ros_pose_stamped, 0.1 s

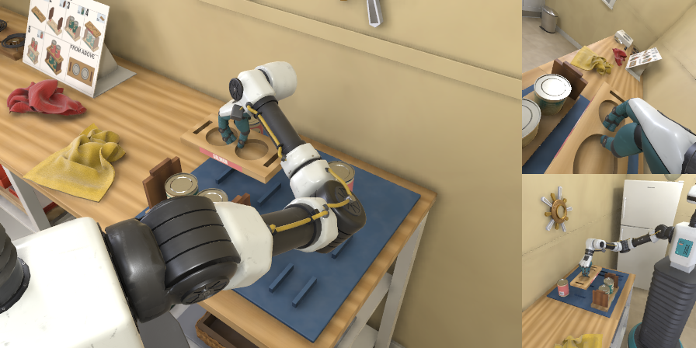R 492 -460 176, 0 0 -100, 91 42 0, 10, tips 15 37 124, 23 63 126, 7 63 126, -10 41 58, -21 41 52. Base. Camera -340 -112 894, 66 -32 -68, -47 -88 -3
pose: {position: {x: 0.4922, y: -0.4600, z: 0.1761}, orientation: {x: 0.539, y: 0.842, z: 0.000, w: 0.002}}
gripper: {position: 0.0105}
thumb: {thumb_x: 0.0145, thumb_y: 0.0371, thumb_z: 0.1244}
index: {index_x: 0.0231, index_y: 0.0625, index_z: 0.1257}
middle: {middle_x: 0.0067, middle_y: 0.0626, middle_z: 0.1256}
ring: {ring_x: -0.0096, ring_y: 0.0409, ring_z: 0.0577}
little: {little_x: -0.0214, little_y: 0.0407, little_z: 0.0524}
base: {forward: 0.0000, left: 0.0000, turn_left: 0.000}

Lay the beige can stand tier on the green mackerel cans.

pose: {position: {x: 0.4717, y: -0.4157, z: 0.1969}, orientation: {x: 0.539, y: 0.842, z: 0.001, w: 0.000}}
gripper: {position: 0.0002}
thumb: {thumb_x: 0.0169, thumb_y: 0.0586, thumb_z: 0.1159}
index: {index_x: 0.0222, index_y: 0.0515, index_z: 0.1217}
middle: {middle_x: 0.0055, middle_y: 0.0515, middle_z: 0.1205}
ring: {ring_x: -0.0097, ring_y: 0.0414, ring_z: 0.0565}
little: {little_x: -0.0214, little_y: 0.0416, little_z: 0.0505}
